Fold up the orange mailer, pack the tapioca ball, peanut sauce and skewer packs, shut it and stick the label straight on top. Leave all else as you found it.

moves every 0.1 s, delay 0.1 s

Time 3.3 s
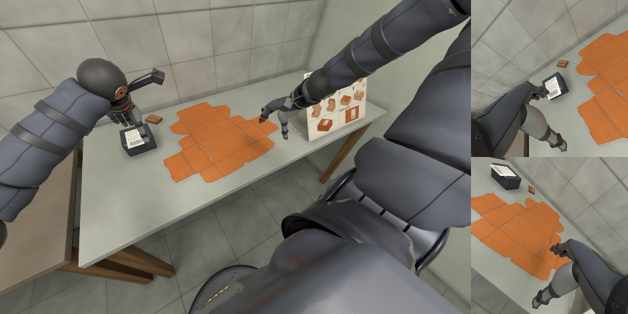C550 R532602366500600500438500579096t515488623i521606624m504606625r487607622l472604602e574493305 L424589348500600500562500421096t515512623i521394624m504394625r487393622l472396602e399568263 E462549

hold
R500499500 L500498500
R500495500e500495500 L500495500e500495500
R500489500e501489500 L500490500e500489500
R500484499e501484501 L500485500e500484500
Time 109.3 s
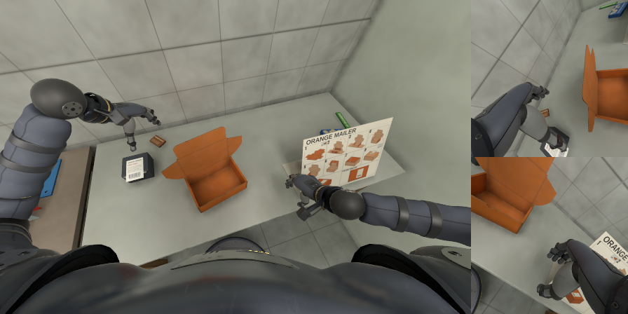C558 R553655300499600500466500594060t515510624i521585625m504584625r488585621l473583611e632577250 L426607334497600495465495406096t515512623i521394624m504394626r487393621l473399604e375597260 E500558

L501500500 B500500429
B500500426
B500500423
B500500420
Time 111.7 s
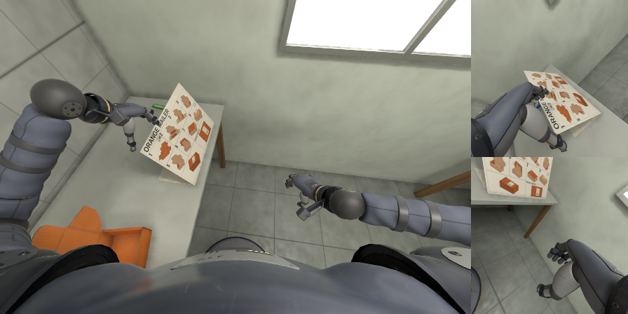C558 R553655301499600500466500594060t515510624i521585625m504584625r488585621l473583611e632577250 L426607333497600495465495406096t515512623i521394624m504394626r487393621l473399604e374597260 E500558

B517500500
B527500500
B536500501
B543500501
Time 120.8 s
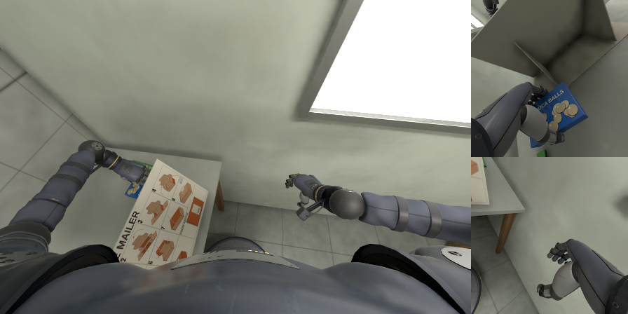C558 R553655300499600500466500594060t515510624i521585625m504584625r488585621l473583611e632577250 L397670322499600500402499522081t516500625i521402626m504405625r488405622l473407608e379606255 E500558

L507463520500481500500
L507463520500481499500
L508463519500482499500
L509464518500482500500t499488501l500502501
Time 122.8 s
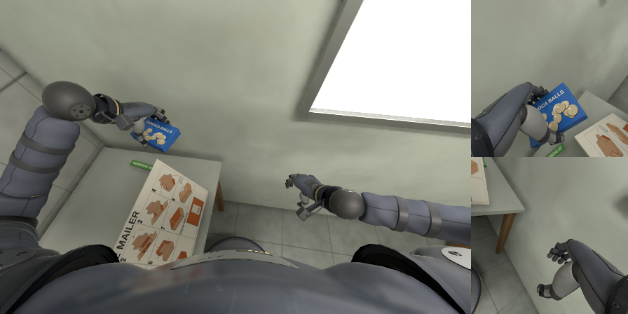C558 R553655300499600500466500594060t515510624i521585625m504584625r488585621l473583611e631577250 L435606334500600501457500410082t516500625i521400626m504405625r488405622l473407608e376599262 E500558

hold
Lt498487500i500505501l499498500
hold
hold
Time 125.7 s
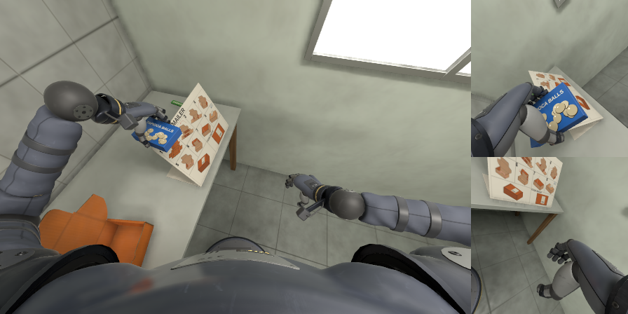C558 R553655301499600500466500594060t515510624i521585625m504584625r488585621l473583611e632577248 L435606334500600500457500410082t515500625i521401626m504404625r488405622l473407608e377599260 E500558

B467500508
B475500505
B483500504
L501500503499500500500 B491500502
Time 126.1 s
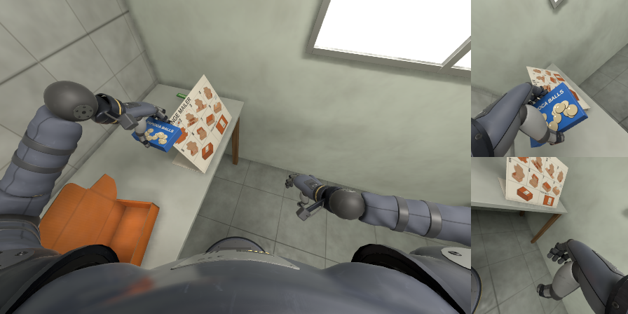C558 R553655301499600500466500594060t515510624i521585625m504584625r488585621l473583611e632577250 L435606334500600501457500410082t515500625i521401626m504404625r488405622l473407608e377599263 E500558

B498500504
B500500512
B500500524
L498500499 B500500535
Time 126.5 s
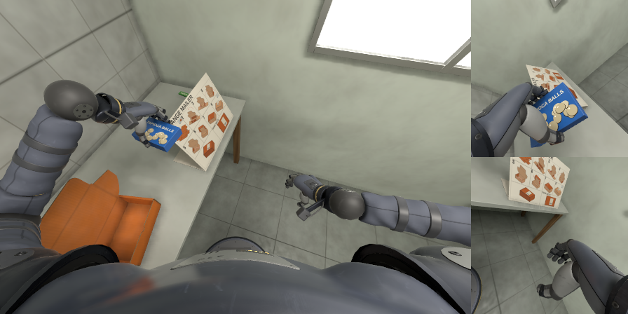C559 R552655300499600500466500594060t515510624i521585625m504584625r488585621l473583611e631577251 L435606334500600499457499410082t515499625i521401626m504404625r488405622l473407608e376599261 E500558

R498499499 B500500545
L498499499 B500500554
L499499500 B500500562
B500500568
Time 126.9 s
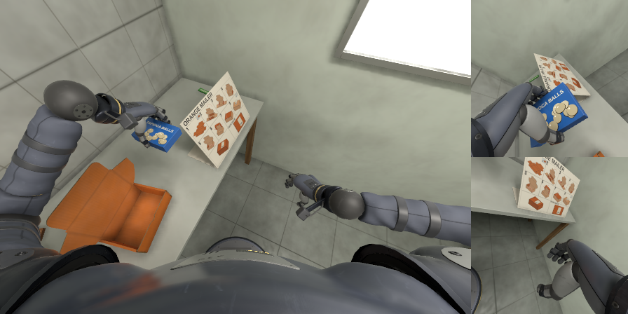C558 R552655301499600500466500594060t515510624i521585625m504584625r488585621l473583611e631577253 L435606334500600500457500410082t515499625i521401626m504404625r488405622l473407608e376599260 E500558

B500500573
B500500576
L499499498 B500500577
B500500576
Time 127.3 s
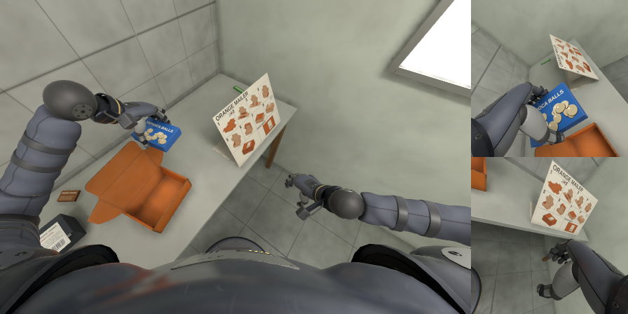C558 R552655301499600500466500594060t515510624i521585625m504584625r488585621l473583611e631577254 L435606334500600500457500410082t515499625i521401626m504404625r488405622l473407608e375598259 E500558

B500500574
R500500500 B500500570
Lt500488500l498498499 B500500564
L501499500 B500500556
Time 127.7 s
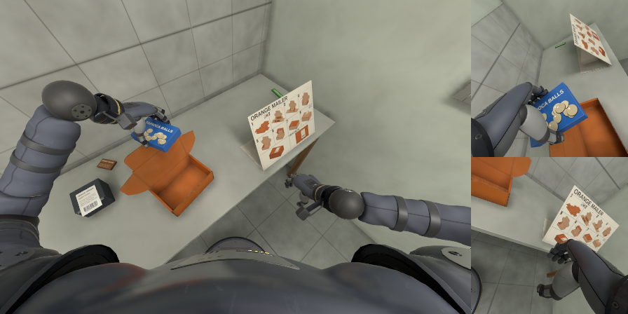C558 R552655301499600500466500594060t515510624i521585625m504584625r488585621l473583611e631577253 L435606333500600500457500410082t515499625i521401626m504404625r488405622l473407608e376598259 E500558

B500500548
R501500499 B500500538
B500500527
L501500500 B500500516
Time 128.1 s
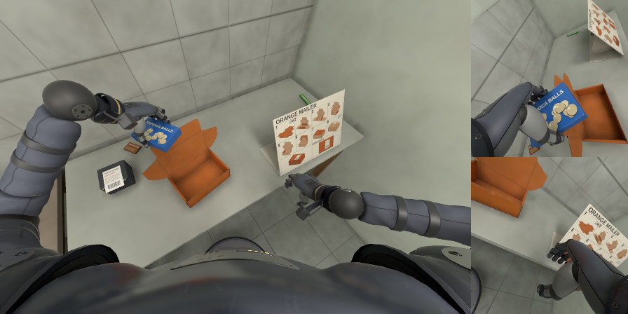C558 R552655300500600500466500594060t515510624i521585625m504584625r488585621l473583611e632577251 L435606334500600500457500410082t516499624i521401626m504404625r488405622l472407608e377599262 E500558

R502500499 L502500501
hold
hold
R500500500
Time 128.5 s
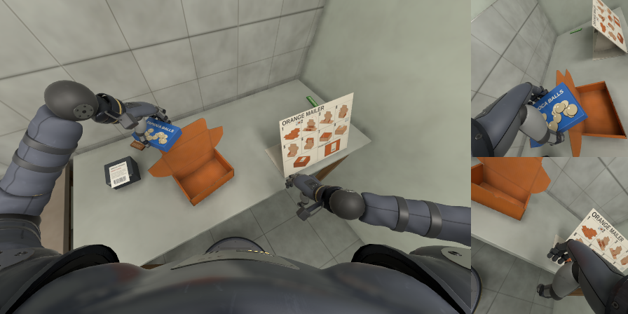C558 R553655300499600500466500594060t515510624i521585625m504584625r488585621l473583611e632577250 L435606334500600500457500410082t516499624i521401626m504404625r488405622l472407608e377599263 E500558

hold
hold
L513498496500493500500i500505501l500498499
L527497493500487500500
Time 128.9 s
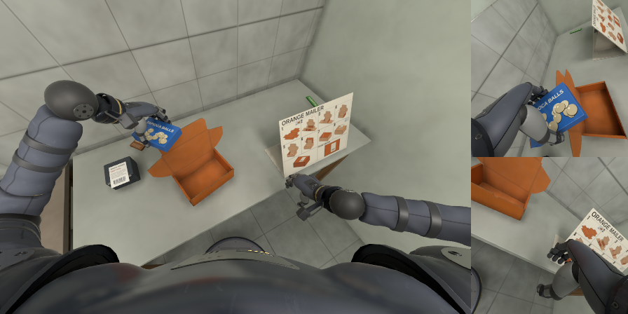C558 R553655300499600500466500594060t515510624i521585625m504584625r488585621l473583611e632577250 L436606334500600500458499409082t516499624i521401626m504404625r488405622l472407608e378599264 E500558

L533499491500484500500
L534503491500483500500
L532508492500482500500
L528513492500482500500e526512519
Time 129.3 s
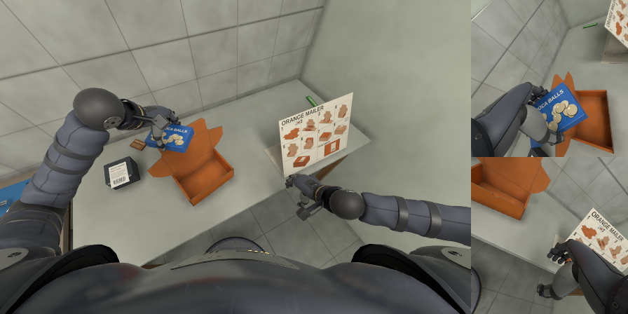C558 R553655300499600500466500594060t515510624i521585625m504584625r488585621l473583611e631577250 L450607330500600500482500402081t516499624i521402626m504404625r488405622l472407608e389606275 E500558

L524521493500482500500e520509513
L521527495500482500500e520513507
L517533497500483500500
L513538498500483500500
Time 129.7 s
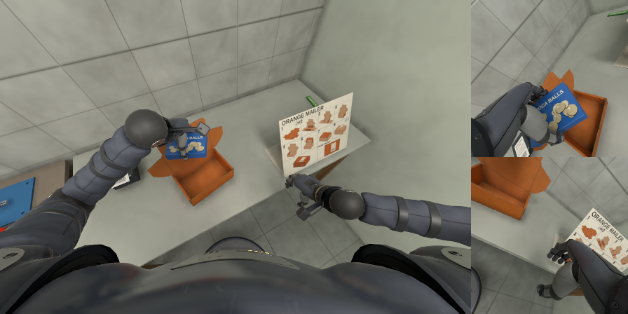C558 R553655300499600500466500594060t515510624i521585625m504584625r488585621l473583611e632577250 L460617327500600500510500400081t516499624i521402626m504404625r488405622l472407608e399612278 E500558

L508543500500482500500
L505546503500482500500
L502548505500483500500
L499550507500483500500
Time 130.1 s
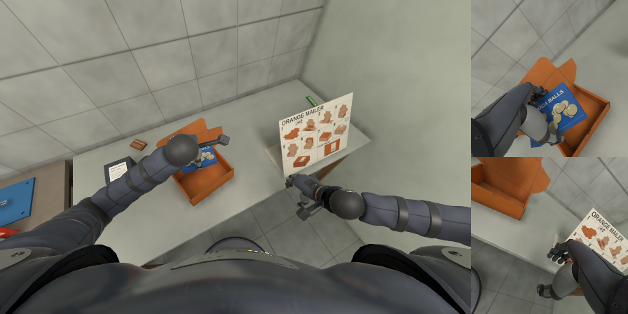C558 R553655300499600500466500594060t515510624i521585625m504584625r488585621l473583611e632577250 L464637328500600500536500407081t516499624i521402626m504404625r488405622l472407608e406620271 E500558

L497549510500483500500
L495546512501485500500
L494539511501488500500
L494531509500490500500
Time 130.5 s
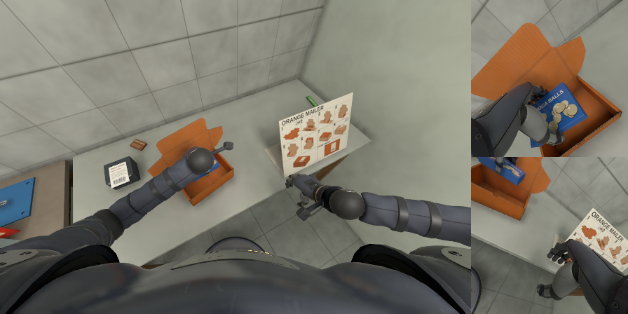C558 R553655300499600500466500594060t515510624i521585625m504584625r488585621l473583611e632577250 L462659333500600500558500418081t516499624i521402626m504404625r488405622l472407608e412625266 E500558

L496516506500494500500
hold
L500499500
hold
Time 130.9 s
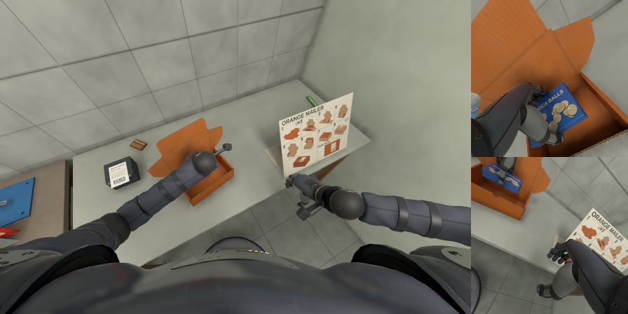C558 R553655300499600500466500594060t515510624i521585625m504584625r488585621l473583611e632577250 L461665335500600500563499423081t516499624i521402626m504404625r488405622l472407608e413626265 E500558

L500501499
L500512500
L500525500
L501532500t498488501i500504501r500502500
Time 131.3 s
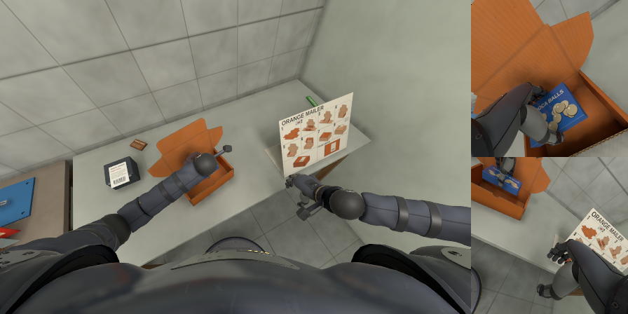C558 R553655300499600500466500594060t515510624i521585625m504584625r488585621l473583611e632577250 L461671335500600499563500423081t516499624i521402626m504404625r488405622l472407608e414627264 E500558

L501533500e503503496
L501531499e503502497
L500528500e504502497
L500521500
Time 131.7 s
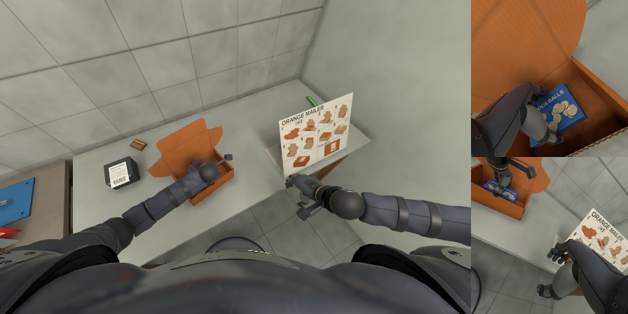C558 R553655300499600500466500594060t515510624i521585625m504584625r488585621l473583611e632577250 L461685335500600499563499423082t515499625i521401626m504404625r488405622l472406608e416628262 E500558

L500514500
L500510500
L500508499t500491501i500503501m500502500
L500505499t500497500i500501500m500501500r500501500l500499500
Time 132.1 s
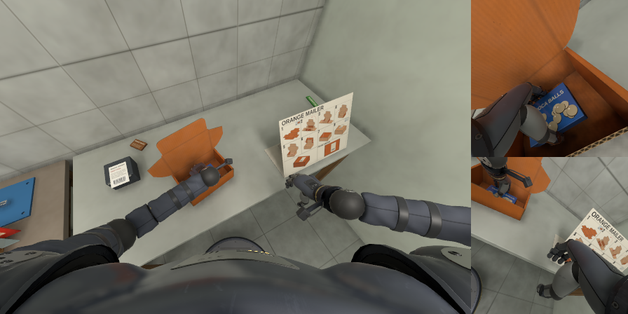C558 R553655300499600500466500594060t515510624i521585625m504584625r488585621l473583611e632577250 L461691335500600500563500423082t515500625i521401626m504404625r488405622l472406608e417629261 E500558

Lt500501500i500499500m500499500r500499500
Lt500502500i500498500m500498500r500497500l500498499
Lt500503500i500497499m500496500r500496500l500497499
Lt500503500m500495500r500495500l500496498
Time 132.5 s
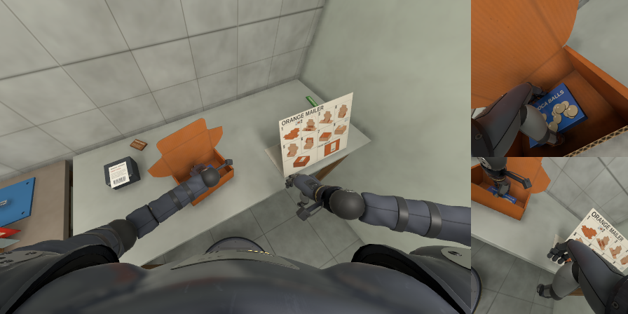C558 R553655300499600500466500594060t515510624i521585625m504584625r488585621l473583611e632577250 L461691335500600500563500423088t514503624i521398625m504402625r488402622l472404607e417629261 E500558

Lt500503500i500499499
Li500498499
Li500497499
hold
L501500500i500496499l499498499
Lt500499500
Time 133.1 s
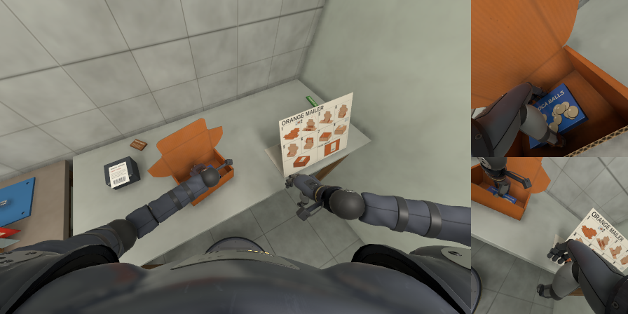C558 R553655300499600500466500594060t515510624i521585625m504584625r488585621l473583611e632577250 L461691335500600500563500423093t514506624i521397625m504398625r488399622l473404606e417629261 E500558

L500497500
L499486500t500502500i500501500m500499500r500499500l499494497
L499472500i500502501
L500460500t501503500i500503501r500499500e492495506
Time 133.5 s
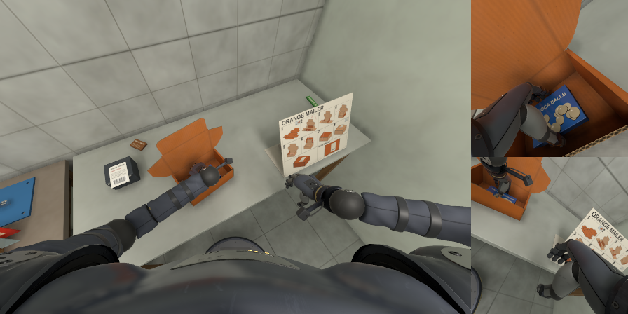C558 R553655300499600500466500594060t515510624i521585625m504584625r488585621l473583611e632577250 L461685334500600500563500423095t514508624i521397625m504398625r488398622l472401605e416629261 E500558

L499453499t501503499i500499500m500498500r500497500l500496498e491494508
L496456490500499500500e489495502
L493463478500498500500
L487478465500498500500
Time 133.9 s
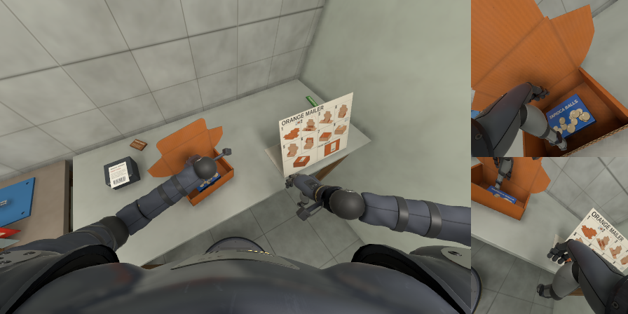C558 R553655300499600500466500594060t515510624i521585625m504584625r488585621l473583611e632577249 L459666330500600500565500424096t515510623i521396625m504396625r487395622l472397603e411627262 E500558

L480490457500497500500
L473496456499496501500
L468496460499496500500e467488469
L463496465500496500500e462482470
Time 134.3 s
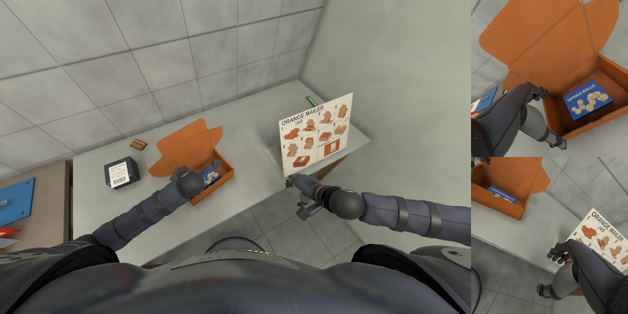C558 R553655300499600500466500594060t515510624i521585625m504584625r488585621l473583611e632577250 L448662312500600500568500427096t515510623i521396625m504396625r487395622l472397603e399624248 E500558

L459495470500497500500e461476470
L455495475499497500500e460469472
L453494480499497500500e459462476
L451495487500497501500e460456482
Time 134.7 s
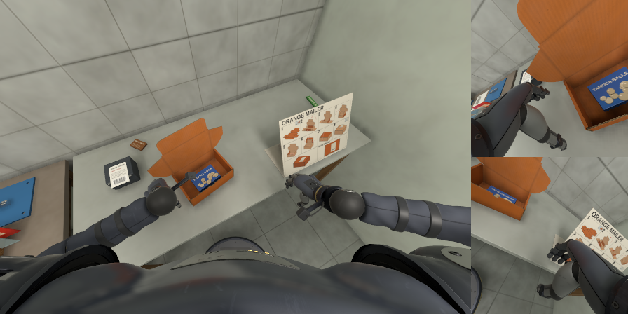C558 R553655300499600500466500594060t515510624i521585625m504584625r488585621l473583611e632577250 L429660300501600500572500430096t515510623i521396625m504396625r487395622l472397603e380610236 E500558

L450495493
L449495499500498500500
L449495502
L449495505500498500500
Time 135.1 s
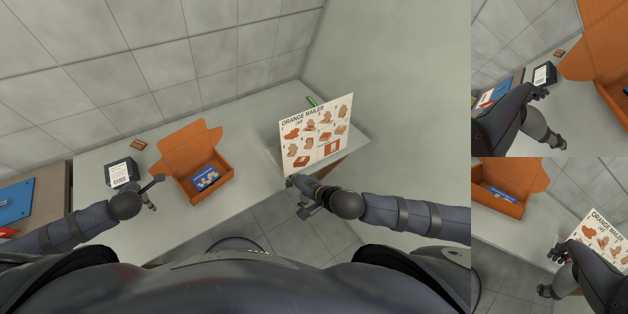C558 R553655300499600500466500594060t515510624i521585625m504584625r488585621l473583611e632577250 L406658299500600500574500432096t515510623i521396625m504396625r487395622l472397603e365586232 E500558

L449495507
L450495508
L452495509500499501500
L458496509
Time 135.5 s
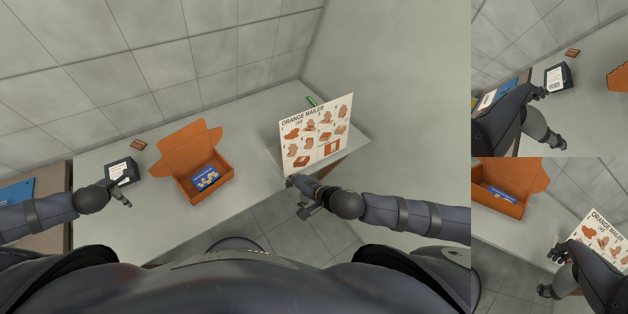C558 R553655300499600500466500594060t515510624i521585625m504584625r488585621l473583611e632577250 L384656302500600500575500434096t515510623i521396625m504396625r487395622l472397603e359559239 E500558

L467497506500499500500
L481498503
hold
hold
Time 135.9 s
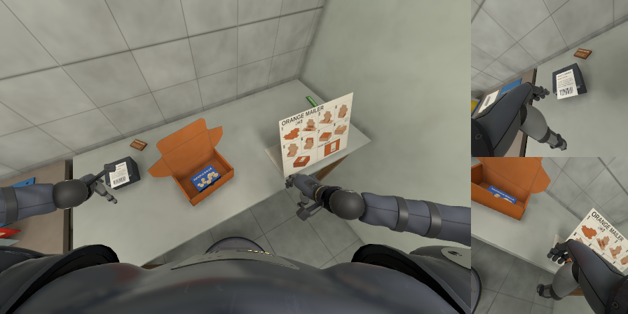C558 R553655300499600500466500594060t515510624i521585625m504584625r488585621l473583611e632577250 L375655304501600500576500434096t515510623i521396625m504396625r487395622l472397603e359549243 E500558

hold
B504500500
B516500500
L500500501 B532500500
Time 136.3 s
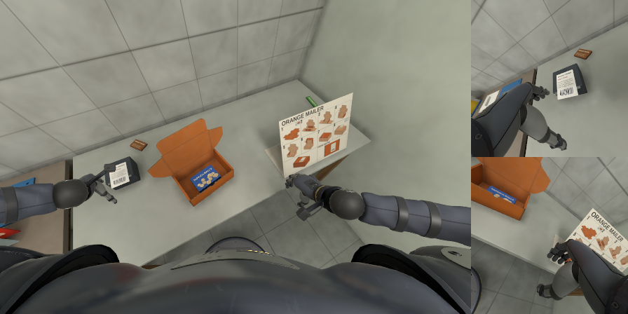C558 R553655301499600500466499594060t515510624i521585625m504584625r488585621l473583611e632577252 L375655305500600501576500434096t515510623i521396625m504396625r487395622l472397603e359550245 E500558

B544500500
B549500500
B547500500
B537500500
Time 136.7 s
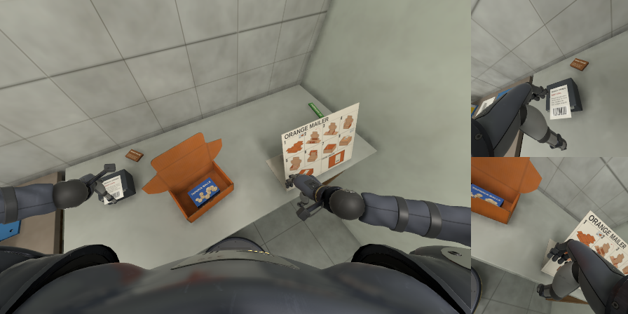C559 R553655300499600499466500594060t515510624i521585625m504584625r488585621l473583611e632577248 L375655303500600500575500434096t515510623i521396625m504396625r487395622l472397603e359549241 E500558

B521500500
hold
hold
hold
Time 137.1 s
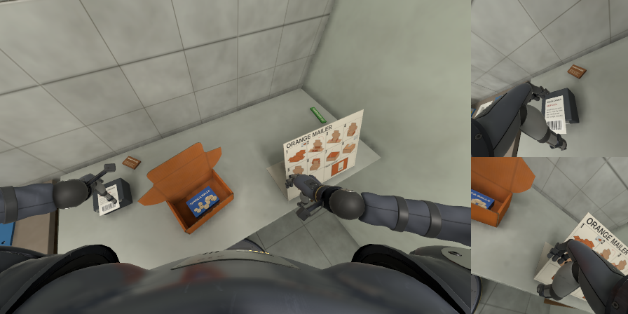C558 R553655301499600500466500594060t515510624i521585625m504584625r488585621l473583611e632577250 L375655304500600500576500434096t515510623i521396625m504396625r487395622l472397603e359549243 E500558

hold
hold
hold
hold
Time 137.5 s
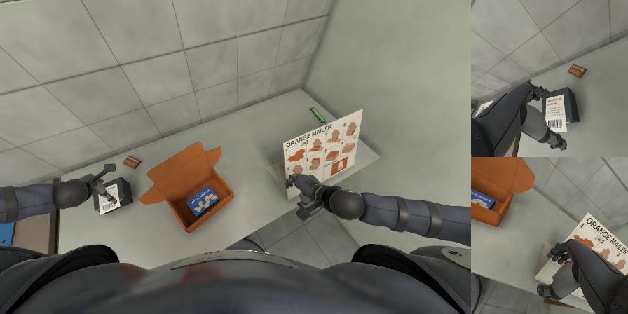C559 R553655300499600500466500594060t515510624i521585625m504584625r488585621l473583611e632577249 L375655304500600500576500434096t515510623i521396625m504396625r487395622l472397603e359549242 E500558

hold
hold
hold
L497507515500498500500
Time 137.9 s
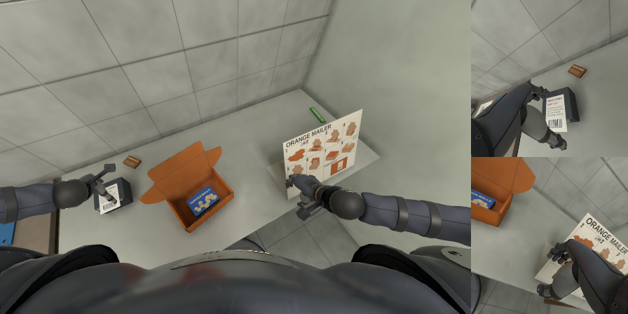C558 R553655300499600500466500594060t515510624i521585625m504584625r488585621l473583611e632577250 L375655304500600500576500434096t515510623i521396625m504396625r487395622l472397603e359549243 E500558

L492513528500496501500
L488517535500494501500
L487520540501493500500e519580494
L489522546501493500500e524568514
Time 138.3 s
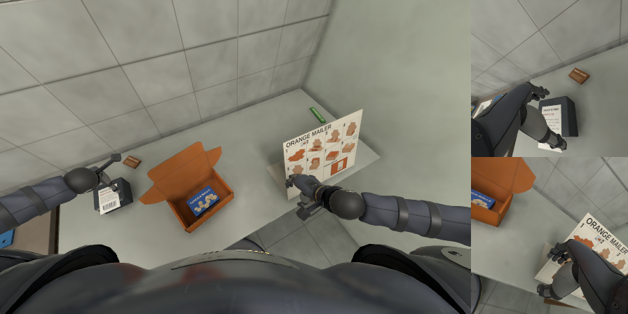C558 R553655301499600500466500594060t515510624i521585625m504584625r488585621l473583611e632577250 L371662319500600500581500441096t515510623i521396625m504396625r487395622l472397603e363581236 E500558

L489522549501493501500e527558527
L489523550501493502500e529548535
L488523549501493502500e530538542
L487522548501493501500e532529546
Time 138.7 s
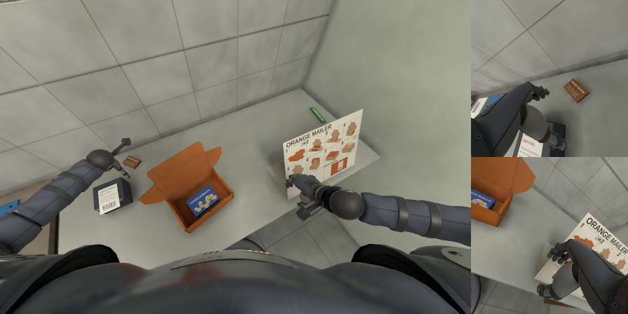C558 R553655300499600500466500594060t515510624i521585625m504584625r488585621l473583611e632577250 L366672340499600500587501450096t515510623i521396625m504396625r487395622l472397603e375603250 E500558

L487521546501493501500e533521548
L489518541501493502500e531512546
L491515534501494502500
L494508520
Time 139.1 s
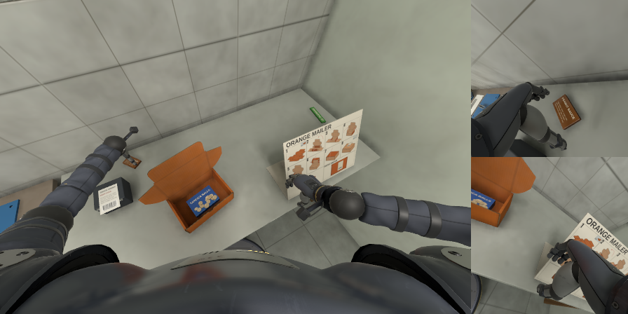C558 R553655300499600500466500594060t515510624i521585625m504584625r488585621l473583611e632577249 L362681358499600500591501459096t515510623i521396625m504396625r487395622l472397603e389609270 E500558

hold
L497499499
hold
hold
